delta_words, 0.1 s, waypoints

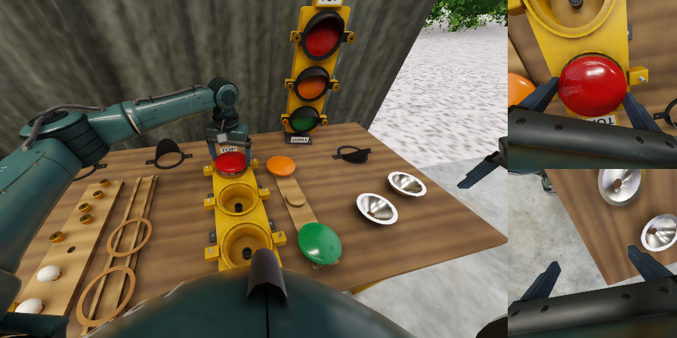R 463 281 185, 0 100 0, 0 0 100, 110. L -74 363 421, 0 100 -1, -98 0 22, 103. Base. Head 3 44. Camera 1307, 0 69 72, 100 0 0

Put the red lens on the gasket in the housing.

R left 1 tipaway 0 L down 10 near 1 tipaway 1 close 4 B500500500 E499496
